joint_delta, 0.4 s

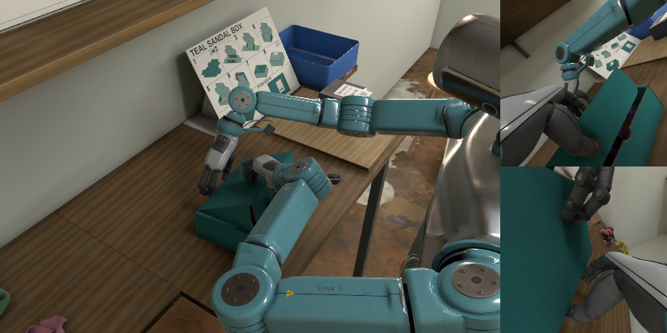R joints 71 15 -46 52 77 -76 -65, 619 -107 71, 14 -1 -99, 10 100 0, 56, tips 15 11 124, 21 82 126, 4 82 125. L joints 80 18 -85 114 24 -72 70, 481 -68 135, 29 -17 -94, -81 48 -34, 59, tips 16 -9 124, 21 -84 126, 4 -82 125. Torso joints 340. Base. Camera 163 681 853, 33 -71 -62, -91 -42 -1

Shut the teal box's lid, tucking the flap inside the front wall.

R500500500501500500500500t500500500m500500500 L486494482515490475517488t500491500i500504500m500502500
